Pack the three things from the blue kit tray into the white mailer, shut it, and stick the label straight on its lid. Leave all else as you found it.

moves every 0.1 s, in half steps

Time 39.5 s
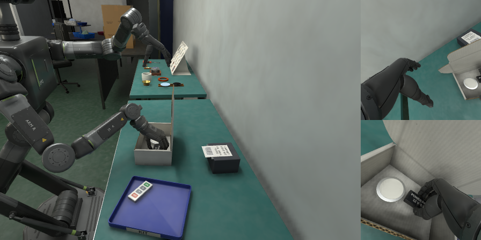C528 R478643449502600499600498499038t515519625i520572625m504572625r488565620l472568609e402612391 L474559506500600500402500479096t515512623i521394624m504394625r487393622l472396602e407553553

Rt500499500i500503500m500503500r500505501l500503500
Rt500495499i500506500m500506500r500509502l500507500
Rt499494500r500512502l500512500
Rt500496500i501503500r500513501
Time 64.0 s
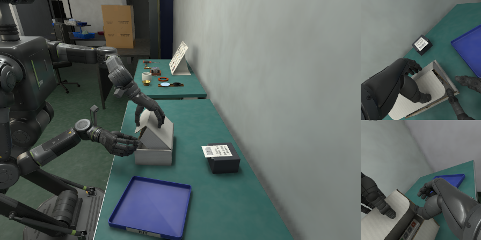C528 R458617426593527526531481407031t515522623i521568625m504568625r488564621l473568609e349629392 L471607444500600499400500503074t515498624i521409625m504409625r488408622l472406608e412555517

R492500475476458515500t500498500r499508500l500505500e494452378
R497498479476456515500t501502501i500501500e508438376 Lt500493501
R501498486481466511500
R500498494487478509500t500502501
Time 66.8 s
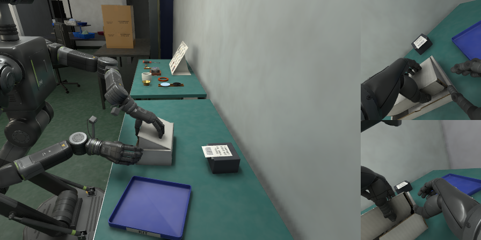C528 R461626424578541547560472425030t518525624i521570625m504570626r488571621l473572609e352618368 L471622444513599500401513502078t515499624i521407625m504404624r488410622l473412610e410569518

Rt485493500 L493518504i500507501r499500500
Rt484493500 Lm500509500
hold
Rt484493499
R501510502t483493499 Lt500495500i500506500m500507500l499496499
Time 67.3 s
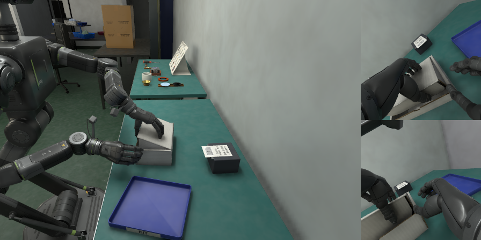C528 R461626424578541547560472425031t517524625i521570625m504570626r488571621l473572609e352618368 L471623444513599500401513502079t515499625i521406625m504404624r487409622l473415610e410571519

R499504498 L497512503499498508500t500498500i500502500m500502500l500499500
R496494493497500500500t490499500i500497500m500497500r500498500l500498500 L494510502499498511500t500501500i500499500m500499500r500499500
R494482478493498498500t497503499i500498499m500498499r500496500l500496500 L491510502501498513500t500501500r500499500
R497470460485494498500t501514497i500494499m500497499r500494500l500494500 L490508504499500514500t500500501i500499501m500499501r500499500l500499500
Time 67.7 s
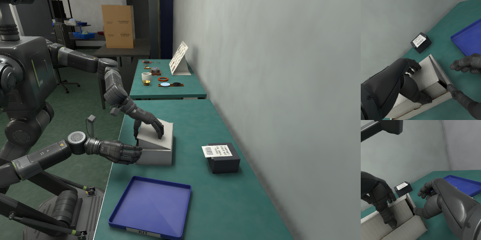C528 R461624423578541547560471425034t514519625i521568625m504568625r488569621l473571609e351617366 L470623444511599500401511501087t515504624i521403625m504401624r487407621l473413610e410571518

R517466443470490497500t503526493i500491498m500496498 L487510503500500516500t500499501i500499501m500499501r500499500l500498499
R539472445456484496500t504523494i500490498m500495499r500499500l499500500e542430426 L487510503500500516500t500503501i500496501m500496501r500495500l500493498
R566480451447482494500t502513496m500495499e562430435 L487510503500500516500t500507499i500495500m500495501r500488500l500489496
R579484460441480493500t499485504i500506502m500501501e571436451 L488508505500500516500i500496499
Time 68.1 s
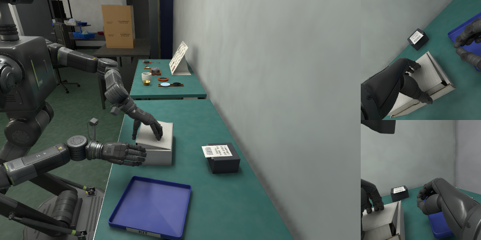C528 R470619410575552541566448446000t517546619i521558623m504563624r487566621l472569610e359605353 L467624444502600500400502502096t515508624i521396625m504393624r487398622l474407608e410570518

R587490475441480493500l500501500e574452472 L490510504500498516500t500504499r500494500l498488495
R592494483441480493500e577464488 L493510504499498514500m500501501
R594496489441480493500e577472499 L495512504499500514500
R594496492441480493500e576474508 L495512504499500514500i501497499m499504502
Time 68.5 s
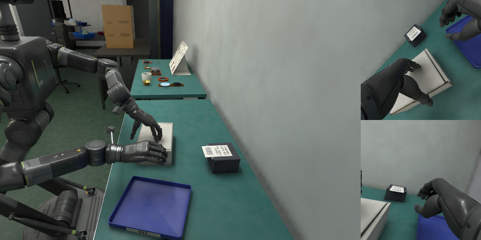C528 R487619406573562529568430477023t515528624i521566625m504566625r487566621l472569610e374597349 L466625444496600500400496501096t515510624i521398625m505390624r487395622l472399604e410571517

R580496494449484494500e563480511 L497510503499500511500i501497499m499505502l500498499
R561498497462486496500e549486510 L497506503499500508500i500497499m499507502
R533500501479492497500e528494508 Lm499508502
R514498501490496498500
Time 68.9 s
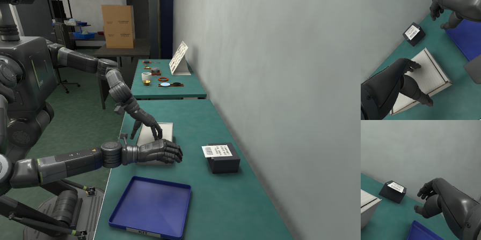C528 R500619405573566518566425504024t515527624i521566625m504566625r487566621l472569610e384593351 L466625444492600500400492502096t515510624i521397625m504391625r487395622l472397603e410571517

Lm499509502
Lm499510502
R498498504 Li500499500
Lm499511502
Li500499500m499511502
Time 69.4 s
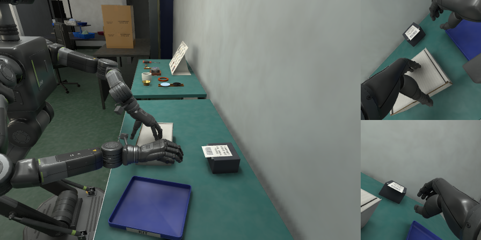C528 R500619405573566518566425505024t515527624i521566625m504566625r487566621l472569610e385593351 L466625444492600500400492502096t515510624i521397625m504392625r487395622l472397603e410571517

L494504502t500496501i500505500m500509501r500505500l500504502
L494494502i500505501m500506501
Rt500502500i500498500l500499500 L497478505500500503500t500491500i500509500m500511500r500509500l500507504
R501498504t500507499i500496499m500499500 L504458510499504498500t500488500i501505499m500512500r500512500l500506503
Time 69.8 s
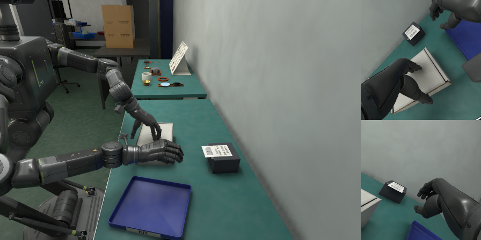C528 R500619405573566518566425505024t515527624i521566625m504566625r487566621l472569610e385593351 L466624444491600500400491502090t515507625i520404627m504399626r487400622l472401605e410570517

R509500513t500502500i500499500m500500501 L514450531499512496500t500489500m500511500r500512500l501507503
R521502524496498498500t500499500 L526456563499522496500t500491500i500506499m500510500r500505500
R536506535493496498500 L536466593500532497500t500496500i500502499m500505500r500505500l500504502e500482591
R545510543493496498500 L543472613497540497500t500497500i500503500m500504500l500504501e495484603
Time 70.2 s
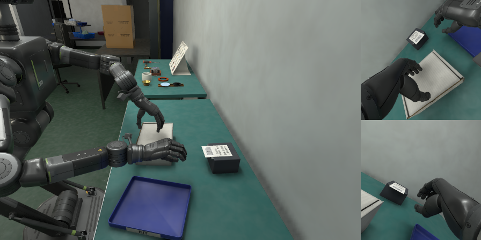C528 R505620409573566517566425508022t515529624i521565625m504566626r487566621l473568610e389596355 L471615455494600501401494516066t515493625i521412626m504413625r487411622l473408608e410566529

R549512547495496497500 L547474621497544497500t500501500i500499500m500501500l500504501
R549512547495496497500 L546476622499544496500t500494500i500503500m500502500r500501500
R545512548495496497500 L543476613499542496500t500499500i500502500m500501500l499498499
R539514548495496497500 L537480600499538496500t500496500m500502500l499497499
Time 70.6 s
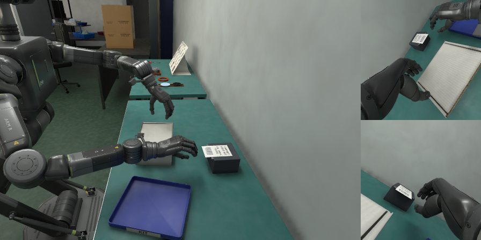C528 R515623418574565517564424512022t515528624i521565625m504566626r487566621l473568610e397601366 L481611479497600501410497544061t515490625i521413625m504415625r487414622l473416610e407565548

R532518549 L528484574500528497500t500501500i500502500m500500499
R527520549 L514490543502516499500t500501500m500499500l500501500
R517516541 L503494516502508499500i500501500m500499500l499496499
R509510529
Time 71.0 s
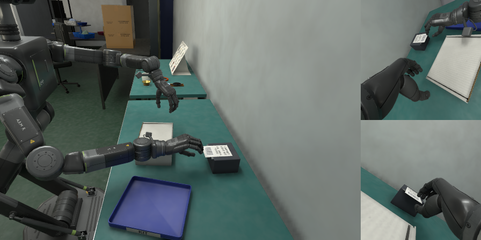C528 R521627427574565517563424514022t515528624i521565625m504566626r487566621l473568610e402606378 L485609489498600501417497556061t515491625i521415625m504415625r487414622l474418611e406564552

R503502516
R499500508e508496503 Ll500500499
Re507494499 Ll500500499
hold
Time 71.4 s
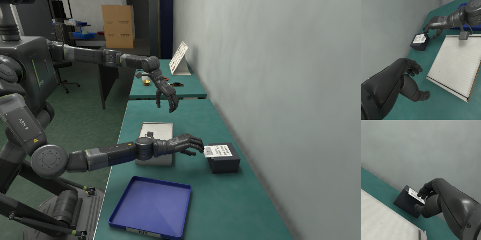C528 R522628430574565517563424514022t515528624i521565625m504566626r487566621l473568610e403606379 L485609489498600501418498557062t515491625i521415626m504414625r487414622l473416611e406565552

Ll499496499
hold
hold
L496498501l500500499
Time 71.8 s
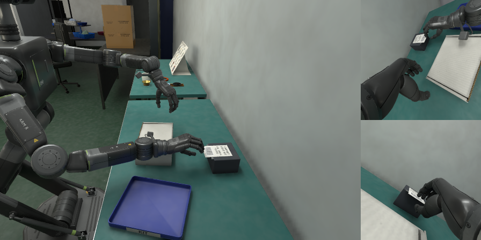C528 R522628430574565517563424514022t515528624i521565625m504566626r487566621l473568610e403605379 L485609489498600502418498557062t515491625i521415626m504414625r487414622l473414610e406565552

Ll500500499
L496498501
R498496501 Ll499495498
hold
hold
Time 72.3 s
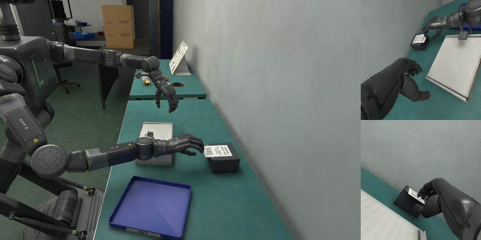C528 R522628430574565517563424514022t515528624i521565625m504566626r487566621l473568610e403605379 L485609489498600502418498557062t515491625i521415626m504414625r487414622l474417611e405565553

R508498503t500501501m500499500r500499500l500499500 Lt500495500i500505500m500506500r500506500l499498499
R520498504500502500500i500498500m500497500r500498500l500498500 Lt500490500i500511500m500511500r500511500l499504499
R534498505t500503499m500498499 Lt500489500i500512500m500512500r500512500l499505499
R541498507500502500500t501509498i500494499m500496499 Lt500499500i500501500m500501500r500505500l499505498
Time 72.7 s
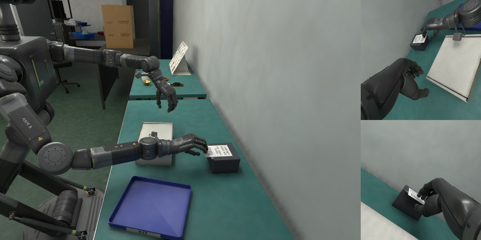C528 R527629430574565516564424514018t515530624i521563625m504563625r488565621l473567610e406606383 L485609489498600502418498557042t515482625i521425626m504425625r487425622l473421610e405565553

R536498508t500501500i500499500m500499500 Lt500495499i500502499m500501499r500504500l500506499
R527496506i500501500 Lt500499500i500503500m500502500l500498499
R513496502m500501500 Lt500496500m500505500l500503500
R503496500 L496496501t500497500i500504500
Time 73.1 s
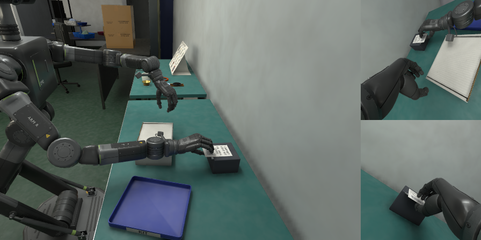C528 R533629431574565516564424513017t515531625i521563625m504563625r488564621l473566610e409606391 L485609489498600502418498557038t515480625i521428626m504427625r487427622l473423609e405565553

Lt500494499m500501500r500501500
Lt500498500m500501500
Rt500504500i500497500m500498500r500498500l500496500 Lt500496500i500503500m500501500
Rt500506500i500495500m500496500r500496500l500494500 Lt500501500i500500501
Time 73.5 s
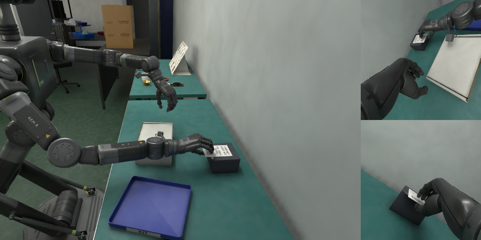C528 R533629431574565516564424513015t515532625i521562625m504562625r488564621l473565610e409606391 L484609489498600502418498557032t515476624i521430625m504428625r487428622l472426609e405565553

Ri500495500m500496500r500496500l500494500 Lt500501500i500499500
Rt500506500i500495500m500495500r500496500l500494500
Rt500505500i500495500m500495500r500496500l500494500
Rt500505500i500495500r500496500l500494500
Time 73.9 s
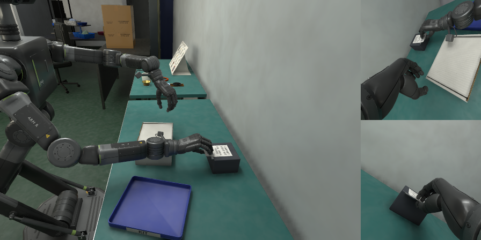C528 R532629431574565516564424513003t515538625i521557626m504557625r487558621l472557610e409606391 L484609489498600502418498557034t515477624i521428625m504429625r487428622l472426609e405565553

Rt500505500i500496500m500495500r500496500l500495500
Rt500504499i500497499m500499500r500493500l500496500
Rt501511496i499493497m500498498r500493500
Rt502516493i499490496m500496497r500495500
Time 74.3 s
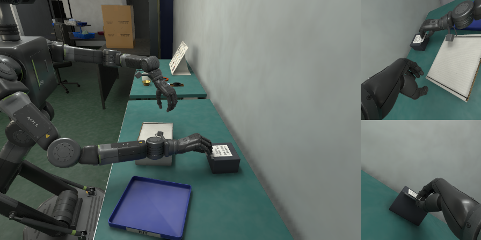C528 R532628431574565516563424513000t515541625i521556626m504556626r487553622l472552610e409606391 L484609489498600502418498557034t515477624i521428625m504429625r487428622l472426609e405565553

Rt502516493i499489496m500495497
Rt502515494i499489496m500494498r501496498
hold
hold
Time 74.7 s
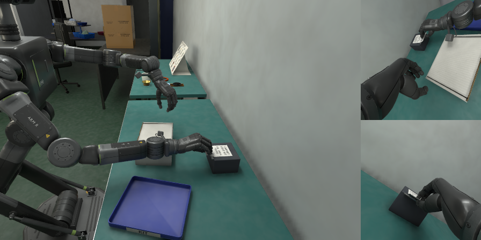C528 R533628431575565516563424513000t515542624i520555626m504555625r487552622l473552610e409606391 L484609489498600502418498557034t515477624i521428625m504429625r487428622l472426609e405565553

hold
R497496503 Lt500495500i500505500m500505500r500506500l500505500
R497488503 Lt500490500i500510500m500511500r500512500l500511500
R497468503502500499500 Lt500489500i500511500m500512500l500512500
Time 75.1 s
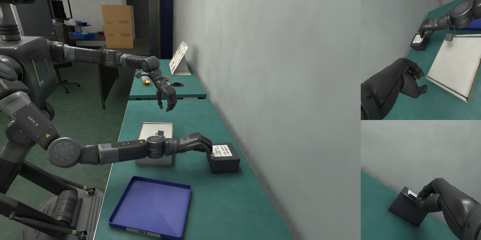C528 R533627431574565516564424513000t515543624i520554626m504554625r488552621l473552610e410605390 L485609489498600502418497557021t515471624i521435625m504436625r487436622l472433609e405565553

R494446502500502494500 Lt500498500i500501500m500501500r500504500l500505500
R490426504502502490500 Lt501493498i500503499m500501499r500503500l500504500
R483414505502504487500 Lt500498500i500503500m500502500
R467414511504508483500t502512496r500501500l500499500e491492468 Lt500498500i500503500m500502500
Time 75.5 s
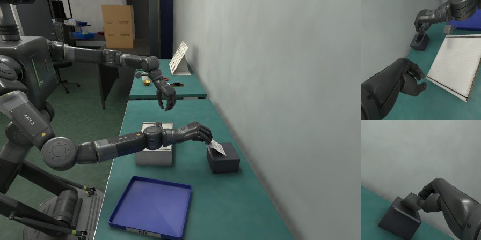C528 R531615431578560515559420511000t515544623i520554626m504554625r488549620l473552610e410601384 L484609489498600502418498557012t516466623i521438625m504438625r487440622l472438609e405565553

R446424520503510482500 Lt500494498i500504499m500503499
R423444533503512482500 Lt500501500i500499500m500500501
R406460542501512483500 Lt500496499i500502500m500502500
R402476543502510487500 Lt499504502i500499501m500501501
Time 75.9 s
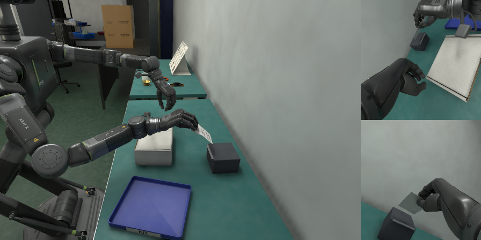C528 R515602438587549509549413505000t515544624i520555626m504554625r488550620l473551610e404605379 L484609489498600502418498557008t515463623i521441625m504441625r487441622l472439609e405565553

R414482538501508492500e467526499 Lt500499500i500501500m500501499
R441490527500506494500e480516502 Lt501493498i500504499m500503499
R469494516 Lt500500501i500501500m500499500
Lm500499500
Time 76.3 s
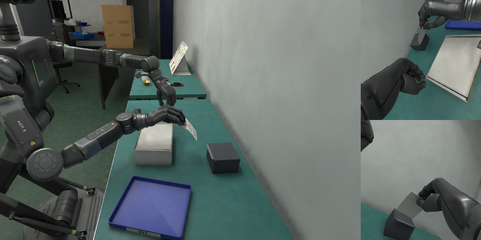C528 R505600442588546506546411503000t515544624i520555626m504554625r488550620l473551610e399609379 L484609489498600502418498557004t516462623i521443625m504442625r487441622l472439609e405565553

R495498504499500498500 Lt499505502i500498501m500499501
hold
Rt501511495i500489496m501495497
hold
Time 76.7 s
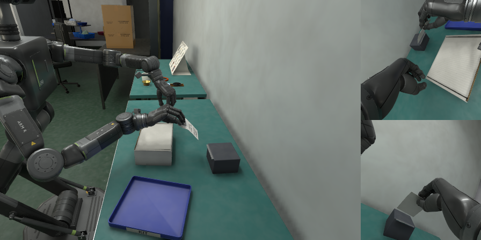C528 R505600442589546506546411503000t515544623i521554626m504554625r488550620l473551610e399609379 L484609489498600502418498557009t515465625i521441626m504441626r487441622l472439609e405565553

R488498505
R474500512
R449504526
R419508541500500497500
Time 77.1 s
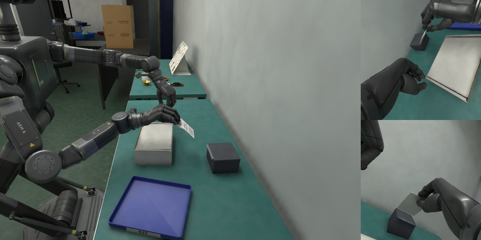C528 R498601446589546506546411503000t515543623i521554626m504554625r488550620l473551610e397611379 L485609489498600502418498557009t515465625i521441626m504441626r487441622l472439609e405565553

R399512551e461532510
R390514556500500497500e459532514
R402516552 L497498500
R419522541 L499500496
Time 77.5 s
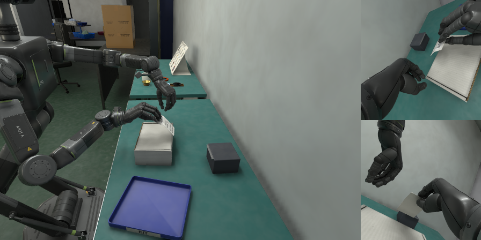C528 R479604455589544506544410503000t515543623i521554626m504554625r488550620l473551610e388617382 L484609489498600501418498557009t515465625i521441626m504441626r487441622l472439609e405564553

R449526526 L501504480
R474532512498500501500 L501508459
R486536505498498504500 L503510439
R487534501500498506500 L502514426e518500442
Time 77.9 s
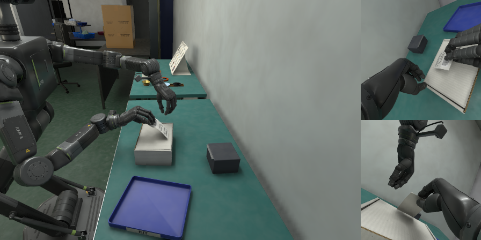C528 R472612458589546506546411504000t515543623i521554626m504554625r488550620l473551610e383620383 L485611480498600501418497557009t515465625i521441626m504441626r487441622l472439609e407565547

R482532500500500506500 L502514421e516498436
R479530500500500506500 L502514421e515500432
R477528501499500508500 L504516425e512498431
R480528502499500511500 L502522432e508492437
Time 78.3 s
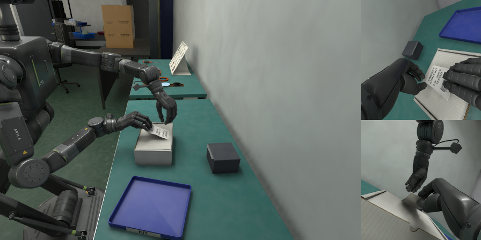C528 R469618458587550506550413504000t515543623i521554626m504554625r488550620l473551610e380622383 L486614466498600502418497557009t515465625i521441626m504441626r487441622l472439609e410565533

R484520503499500508500 L499524450e505496454
R489514502499500508500 L495532470e499510472
L494538490e497520487
L493534498
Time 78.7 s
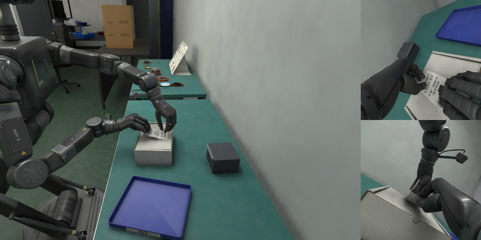C528 R466621458584555506554416504000t515543623i521554626m504554625r488550620l473551610e378622383 L486622458498600502418497557009t515465625i521441626m504441626r487441622l472439609e411566526

L494530502
L496524501
Rt501511496m500494497 L498520501
L498516501498502501500
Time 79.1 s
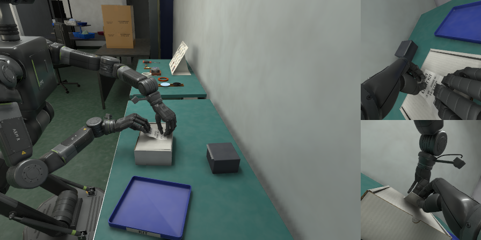C528 R466621458584555506554416504000t515543623i521554626m504554625r488550620l473551610e378622383 L486626458499600501418498557007t515465625i521443625m504443625r487441622l472439609e410569525

R497498503 L495516504m500498500
Li500497501
Lm500497501
hold
